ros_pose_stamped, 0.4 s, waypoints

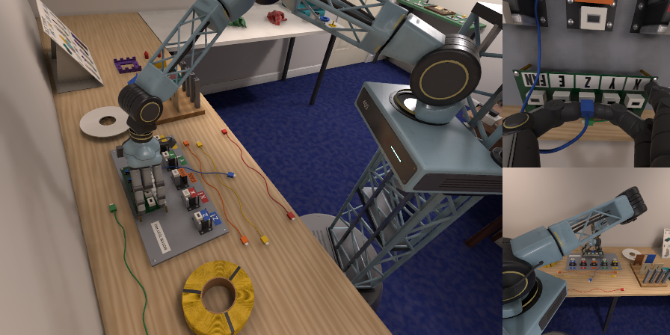R 823 9 66, 13 10 -99, -46 89 3, 11, tips 0 -18 156, 30 96 176, 0 17 160, -30 108 171. Base. Camera 601 589 762, -14 -68 -72, -99 7 12
pose: {position: {x: 0.8230, y: 0.0088, z: 0.0662}, orientation: {x: -0.235, y: 0.969, z: 0.033, w: 0.075}}
gripper: {position: 0.0114}
thumb: {thumb_x: 0.0000, thumb_y: -0.0177, thumb_z: 0.1558}
index: {index_x: 0.0303, index_y: 0.0957, index_z: 0.1759}
middle: {middle_x: 0.0000, middle_y: 0.0170, middle_z: 0.1596}
ring: {ring_x: -0.0303, ring_y: 0.1075, ring_z: 0.1706}
base: {forward: 0.0000, left: 0.0000, turn_left: 0.000}

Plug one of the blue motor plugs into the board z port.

pose: {position: {x: 0.8223, y: 0.0092, z: 0.0610}, orientation: {x: -0.234, y: 0.969, z: 0.029, w: 0.076}}
gripper: {position: 0.0000}
thumb: {thumb_x: 0.0000, thumb_y: -0.0007, thumb_z: 0.1470}
index: {index_x: 0.0303, index_y: 0.0945, index_z: 0.1765}
middle: {middle_x: 0.0000, middle_y: -0.0121, middle_z: 0.1410}
ring: {ring_x: -0.0303, ring_y: 0.1085, ring_z: 0.1699}
base: {forward: -0.0001, left: 0.0000, turn_left: 0.000}
